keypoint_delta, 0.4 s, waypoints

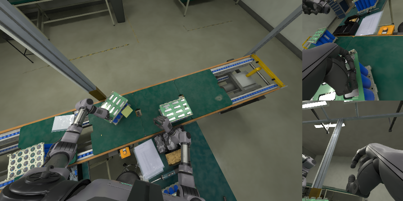R 16 722 132, -86 24 46, -4 -92 40, 7, tips 16 31 108, 22 62 109, 5 43 74, -11 40 66, -27 38 59. L -396 882 181, -1 100 0, -96 -1 29, 0, tips 15 -35 108, 22 -57 109, 5 -43 74, -11 -40 66, -27 -37 59. Base. Camera 1829, 0 93 36, 100 0 0

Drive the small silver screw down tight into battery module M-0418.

R499499498501498505502506501t499500500i500500499m500500499r500500500l500500500 L495500501502500479504500520t500500500i500500500m500499499r500500500l500500500 B500500500
